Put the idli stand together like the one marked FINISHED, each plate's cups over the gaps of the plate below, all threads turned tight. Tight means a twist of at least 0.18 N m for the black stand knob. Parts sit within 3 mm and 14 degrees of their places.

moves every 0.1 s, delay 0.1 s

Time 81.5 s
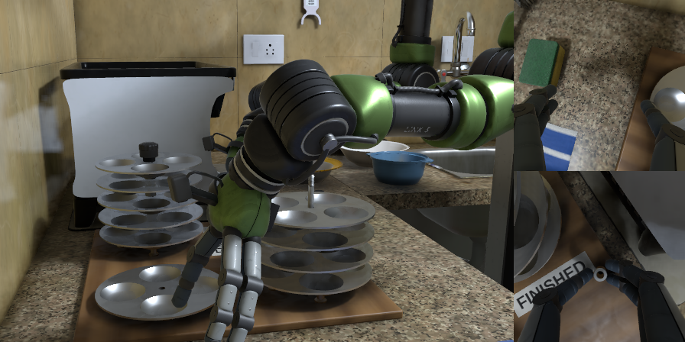C513 R486576502467594509526500597016t500483645i512516646m488516646e583522559 L486568386466590471458513590120t500569645i512432647m488432647e585513434

Rt500511496i500492497m500491497
Rt500516493i500488495m500487495
Rt500510496i500492497m500491497
Rt500510495i500491497m500490496
Rt500510495
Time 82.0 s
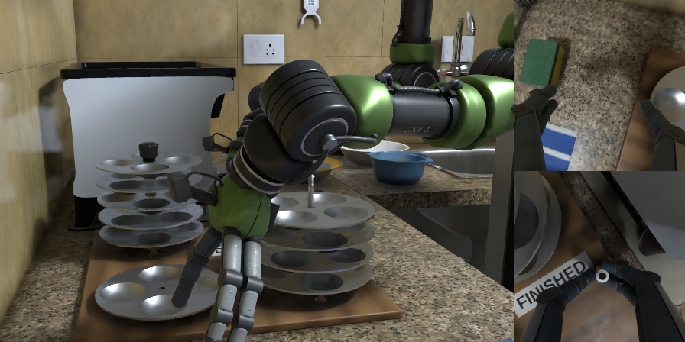C513 R486576502467594509526500597006t500489644i512512645m488513646e583522559 L486568386466590471458513590120t500569645i512432647m488432647e585513434

R501494500t500510496
R501486500i500492497
R503474496500499500500
R507463489500497499500
R513458477500494499500
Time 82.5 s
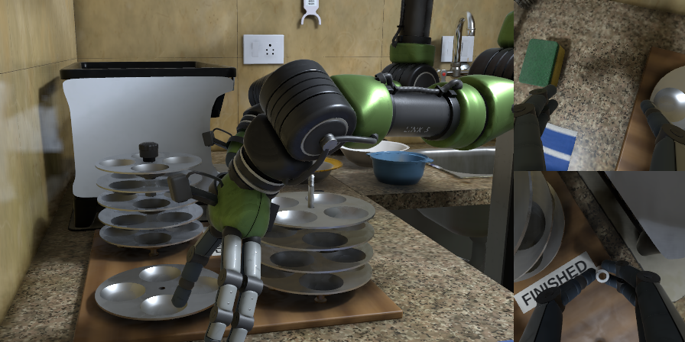C513 R486573502467594509525500597006t500489644i512512645m488513646e583522559 L486568386466590471458513590120t500569645i512432647m488432647e585513434

R519459463501490499500
R525464452501487499500t500509497m500491497
R528467446501485499500
R530469444501485498500t500509496m500490496
R530470443501484498500t500510496
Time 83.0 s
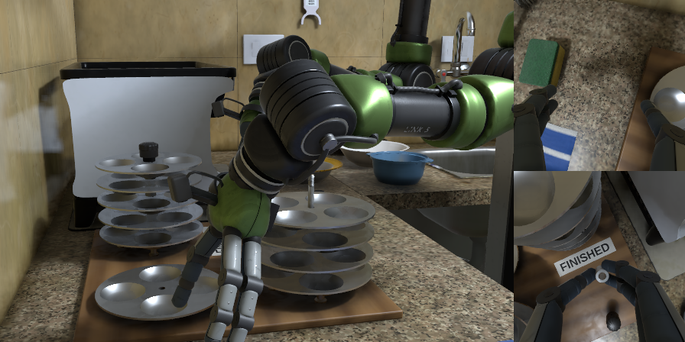C513 R493558487467594505512499599007t500488644i512511645m488512646e580522555 L486568386466590471458513590120t500569645i512432647m488432647e585513434

R530470443501484498500
R530470443501484499500t500511495i500491496m500489495
R530470443501484499500m500489496
R530470443501484499500t500510496i500491497
R530470443501484498500
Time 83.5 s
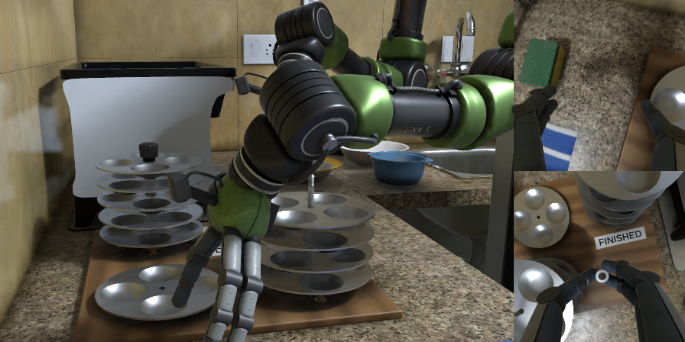C513 R504546464468595500490496599006t500489644i512511645m488512646e573520545 L486568386466590471458513590120t500569645i512432647m488432647e585513434

R530470443501484498500
R529472446501485498500
R527475450501486498500
R522483460500489499500t500509496i500492497m500491496
R515495473500492499500i500493497
